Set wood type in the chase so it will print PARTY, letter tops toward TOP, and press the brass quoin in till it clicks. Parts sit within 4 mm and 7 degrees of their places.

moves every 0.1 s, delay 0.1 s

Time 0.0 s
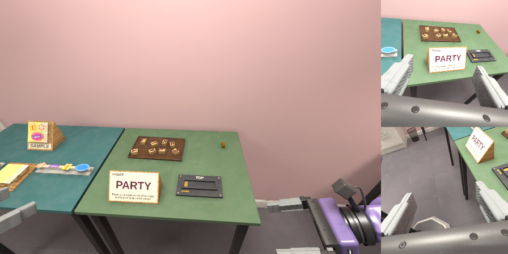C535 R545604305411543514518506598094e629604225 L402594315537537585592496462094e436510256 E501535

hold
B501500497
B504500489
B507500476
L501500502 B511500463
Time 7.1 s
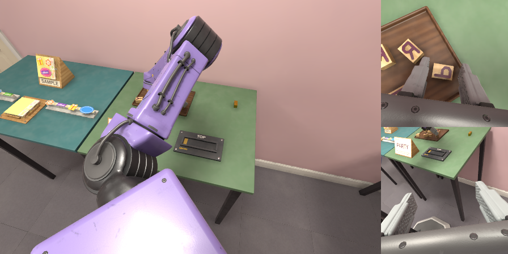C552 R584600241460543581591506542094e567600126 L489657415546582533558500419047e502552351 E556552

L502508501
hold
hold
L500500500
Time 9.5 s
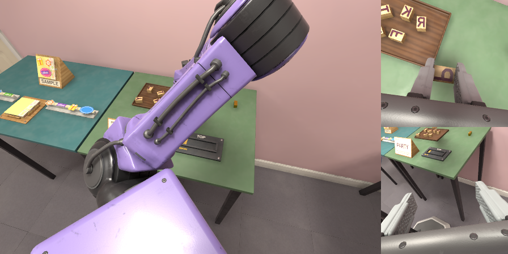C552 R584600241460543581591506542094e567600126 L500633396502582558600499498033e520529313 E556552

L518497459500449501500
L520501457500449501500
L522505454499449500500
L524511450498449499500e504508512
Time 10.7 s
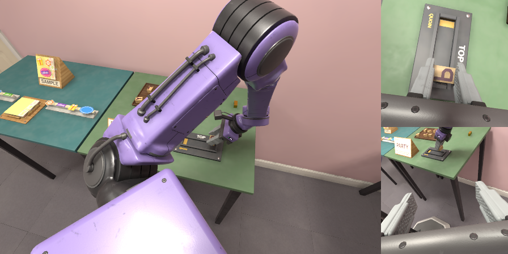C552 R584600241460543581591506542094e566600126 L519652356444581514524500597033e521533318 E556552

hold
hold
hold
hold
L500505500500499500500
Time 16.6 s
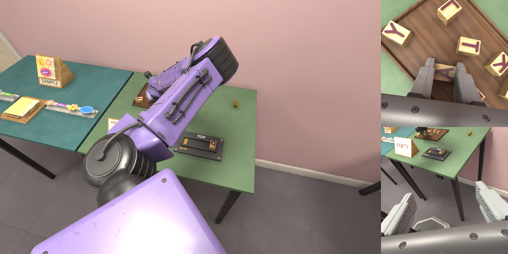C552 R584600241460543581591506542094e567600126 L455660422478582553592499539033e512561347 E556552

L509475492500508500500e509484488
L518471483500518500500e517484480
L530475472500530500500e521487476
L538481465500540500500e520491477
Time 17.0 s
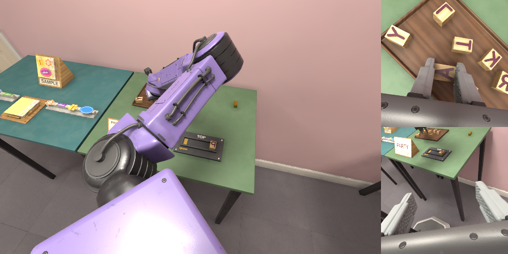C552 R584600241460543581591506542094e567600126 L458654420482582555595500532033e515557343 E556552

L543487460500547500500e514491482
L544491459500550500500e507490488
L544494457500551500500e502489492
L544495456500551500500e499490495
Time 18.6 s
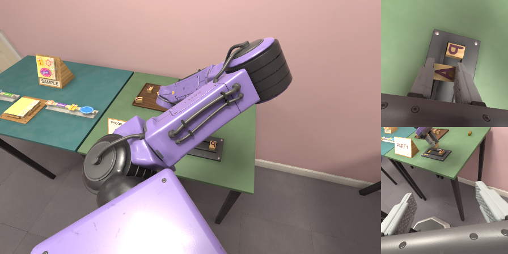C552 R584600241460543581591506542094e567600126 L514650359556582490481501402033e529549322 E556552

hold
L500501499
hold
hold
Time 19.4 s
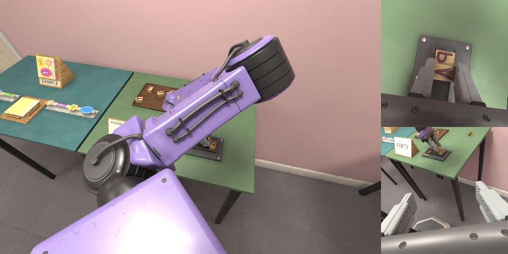C552 R584600241460543581591506542094e567600126 L518654355556582486476500403033e529549322 E556552

L502513500
L502510499
L501507500
L501504500501500500514
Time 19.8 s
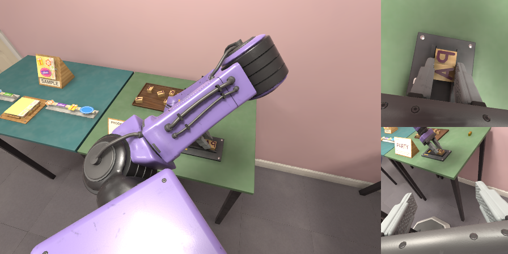C552 R584600241460543581591506542094e567600126 L518659355556582486476500403033e527550325 E556552

hold
hold
hold
L500499499
L500493500
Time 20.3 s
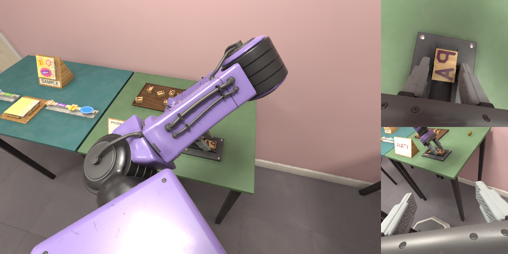C552 R584600241460543581591506542094e567600126 L518659355556582487476501403047e528550325 E556552

L499485502
L494476512500499500500
L488472526500497500500e489486505
L480475545499495500500e483492520
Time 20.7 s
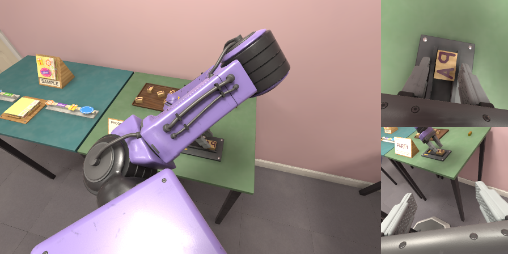C552 R584600241460543581591506542094e567600126 L517654357556582487477501403047e527547324 E556552

L474481561499493499500e477500533
L469488570499492499500e471507542
L466492574500492499500e468511544
L465495574500491500500e465514543
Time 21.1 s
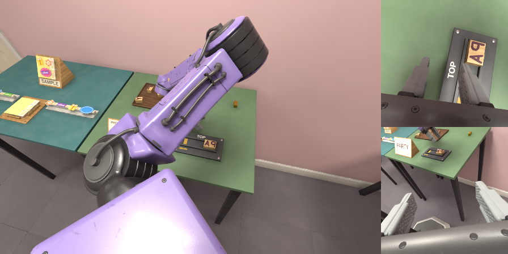C552 R584600241460543581591506542094e567600126 L509648376557581490484500401047e520546333 E556552

L466497574501491500500e462516541
L466500574501491500500e460521539
L466503574501492500500e457525537
L466506575501492500500e453532537
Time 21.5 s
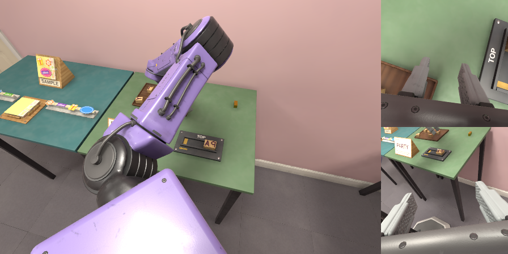C552 R584600241460543581591506542094e567600126 L498647400558581496493500400047e507551347 E556552

L467509573501493500500e450535533
L472513564e452538527
L477516551501496500500e456537521
L486513532e471527512
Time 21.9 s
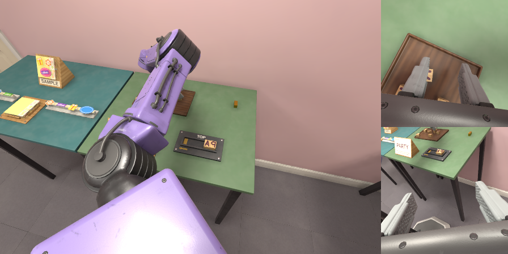C552 R584600241460543581591505542094e567600126 L487650423558581499500499400047e491562358 E556552

Le486514505
hold
hold
hold
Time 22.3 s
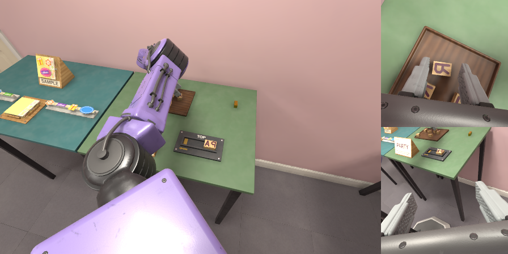C552 R584600241460543581591506542094e567600126 L484653429558581501501500400047e484569361 E556552

hold
L502509502500498499500
L504516502500497499500
L505521502500497499500
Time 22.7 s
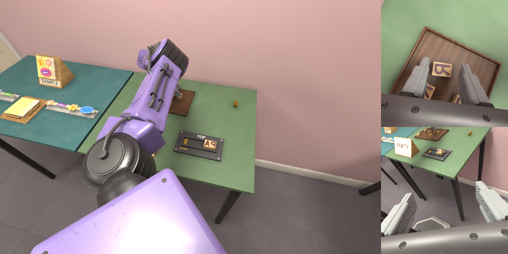C552 R584600241460543581591506542094e567600126 L485654429558581501502500400047e484569361 E556552

L505518501
L504513501
L503508500
hold
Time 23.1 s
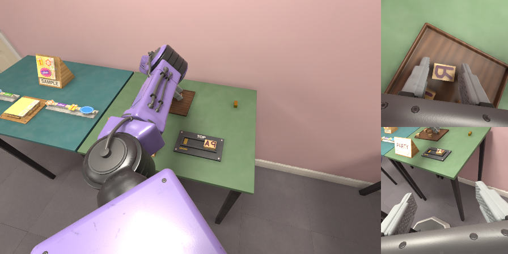C552 R584600241460543581591506542094e567600126 L486660430559581503505500400047e483573361 E556552

hold
hold
L500500500500500500479
hold
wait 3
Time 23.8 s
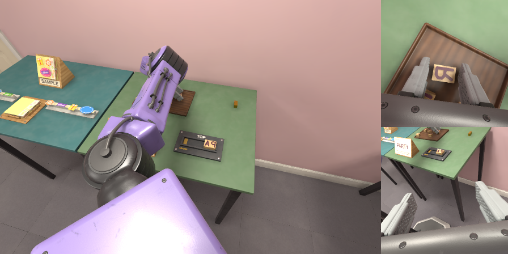C552 R584600241460543581591506542094e567600126 L487660430559581503504500400047e483574362 E556552

hold
hold
L499500500500500500492
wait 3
L500492500
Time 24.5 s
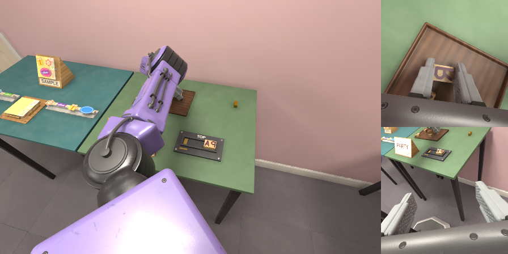C552 R584600241460543581591506542094e567600126 L486660430559581503504500400033e483574362 E556552

L501483497e510487496
L507473482500502500500
L513469463500504500500
L520472442500507500500e544453477
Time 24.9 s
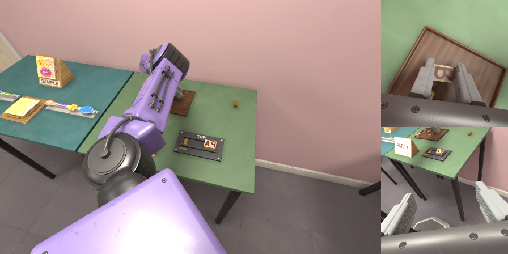C552 R584600241460543581591506542094e567600126 L487656428559581503504500400033e486570361 E556552

L525478427500509500500e548454470
L528485418499511500500e550462465
L529490415499512500500e546467462
L528495414499512501500e543473460
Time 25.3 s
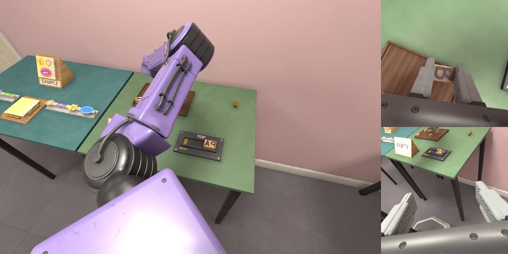C552 R584600241460543581591506542094e567600126 L494648408559581499496501400033e501555352 E556552

L528498413499512501500e540477458
L528502413499511501500e538482456
L528506414499510500500e534487457
L524512424499507500500e528494463
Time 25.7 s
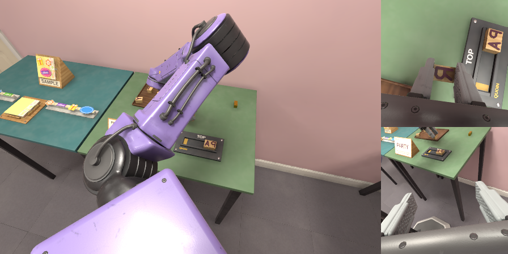C552 R584600241460543581591506542094e567600126 L504647380558581492484501401033e515547338 E556552

L520516438499505500500e522500471
L512514460
L506509480
hold
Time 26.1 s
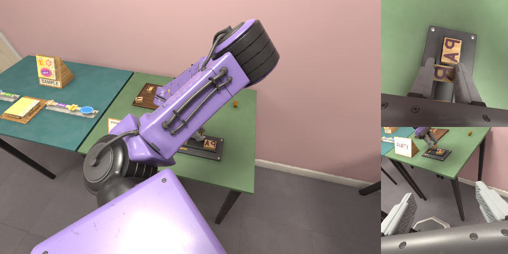C552 R584600241460543581591506542094e567600126 L511651359557581488477501403033e523545328 E556552

hold
hold
hold
L501506499499501500500
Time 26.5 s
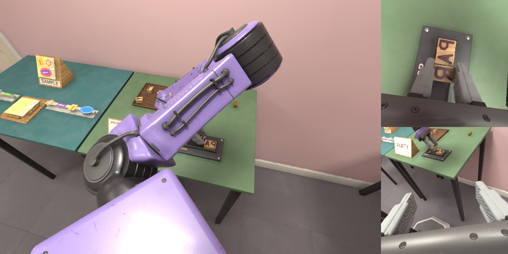C552 R584600241460543581591506542094e567600126 L512652357557581487477500403033e524546327 E556552

L502511499
L503516499
L502515500
L502513499
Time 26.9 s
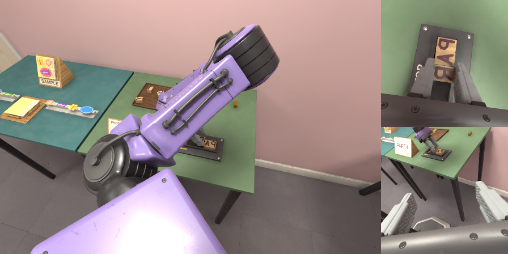C552 R584600241460543581591506542094e567600126 L512656356557581486476500403033e524547329 E556552

L502510500
L502507500
L501504500500500500514
hold
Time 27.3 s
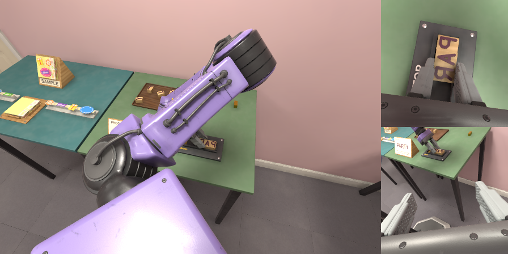C552 R584600241460543581591506542094e567600126 L513659357557581486476500403033e524550330 E556552

hold
hold
L500499500
L500493500e502497495
L499485502500499500500e501491492
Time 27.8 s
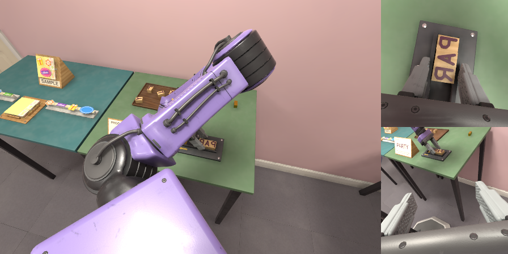C552 R584600241460543581591506542094e567600126 L513659356557581486476500403047e524550331 E556552

L494477511500492500500e496484494
L487473524500482500500e489479500
L479476539500469500500e482479508
L472482550500459500500e479483513
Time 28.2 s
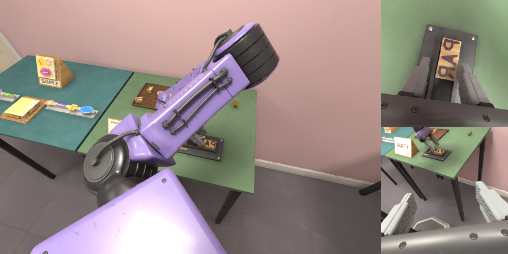C552 R584600241460543581591506542094e567600126 L511653359558581490483500401047e523546329 E556552

L468489556500453500500e480487514
L466493557500450500500e483491512
L465495557500449500500e487494509
L464496556501449500500e492497506
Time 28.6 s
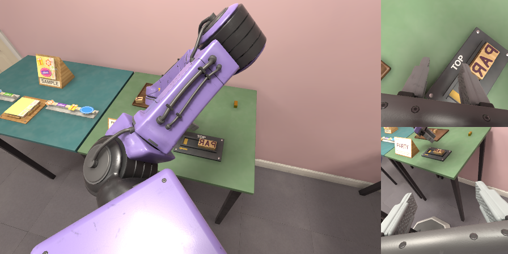C552 R584600241460543581591506542094e567600126 L502648376556581518532499405047e517541333 E556552

L463497556501449500500e496500504
L462498556501449500500e499503503
L461500556501449500500e501506504
L460500557501449500500e501509505
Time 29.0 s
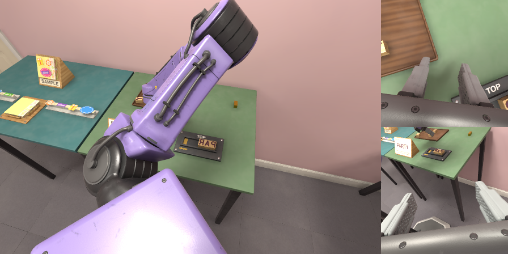C552 R584600241460543581591506542094e567600126 L490647395537581546579499438047e514540335 E556552

L458502557501449501500e499511509
L457503558500449501500e492511515
L455506559500450501500e477508525
L455509560500453501500
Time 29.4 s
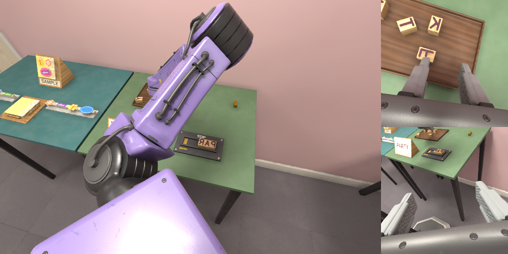C552 R584600241460543581591506542094e567600126 L476648413506581558600499491047e513543338 E556552

L459513556501464501500
L467514548502477501500
L478510531
hold
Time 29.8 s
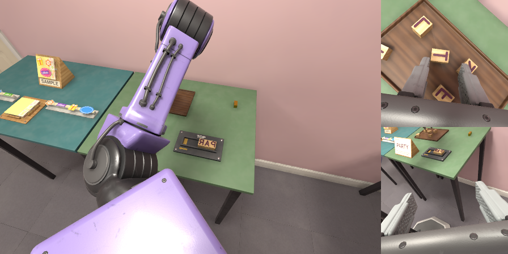C552 R584600241460543581591506542094e567600126 L462652431480581555594499535047e494544350 E556552

L498500505
hold
hold
hold
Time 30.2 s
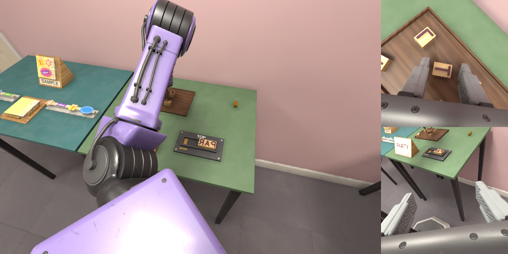C552 R584600241460543581591506542094e567600126 L459653435477580555592500538047e489545353 E556552

hold
L498508503
L497515504499501500500
L497520505
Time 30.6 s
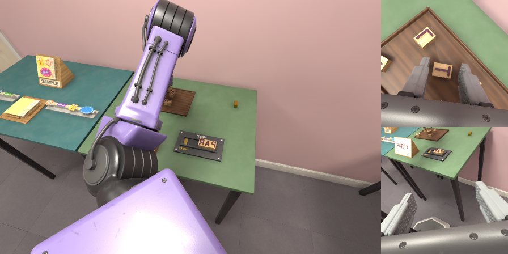C552 R584600241460543581591506542094e567600126 L459654435477580555592500538047e489546353 E556552

L497519505
L498513504
L499508502
hold
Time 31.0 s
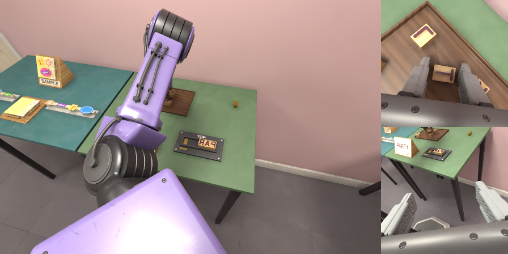C552 R584600241460543581591506542094e567600126 L458660437478581554593500538047e489551356 E556552

hold
hold
L500500501500500500479
hold
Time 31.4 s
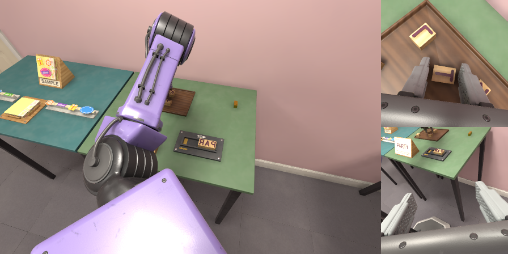C552 R584600241460543581591506542094e567600126 L458661437478581554593500537047e489552356 E556552

hold
hold
hold
hold
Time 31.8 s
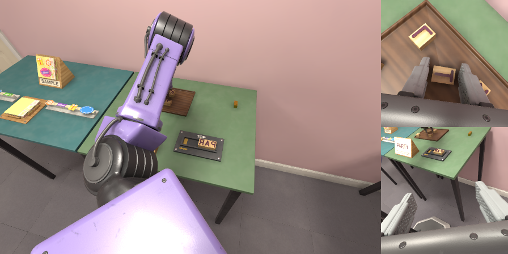C552 R584600241460543581591506542094e567600126 L458661438478581554593500538044e488552356 E556552

hold
hold
L500500500500500500492
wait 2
L500492500
L501483497500499500500
L508474485500495500500
